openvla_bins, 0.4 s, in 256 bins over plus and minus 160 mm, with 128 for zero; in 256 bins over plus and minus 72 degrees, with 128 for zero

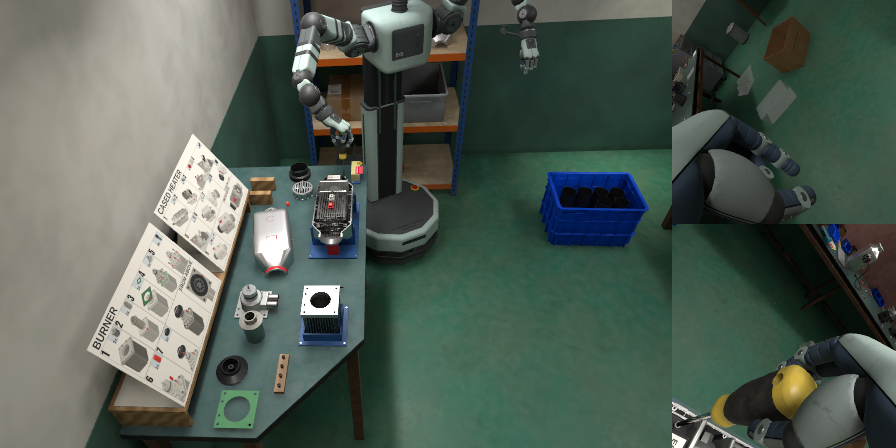R 21 -276 1695, 5 77 63, 96 14 -26, 22, tips 12 20 104, 20 58 106, 5 52 104, -8 36 47. L 722 -586 1888, 8 72 69, -8 -68 72, 5, tips 13 -26 104, 13 -52 106, 5 -36 63, -9 -34 56. Base. Camera 2060, -7 -73 -68

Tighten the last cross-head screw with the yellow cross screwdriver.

127 127 129 135 193 188 23 128 128 128 128 128 128 128 128 128 128 128 128 128 128 128 128 128 128 17 128 128 128 128 128 128 128 128 128 128 128 128 128 128 128
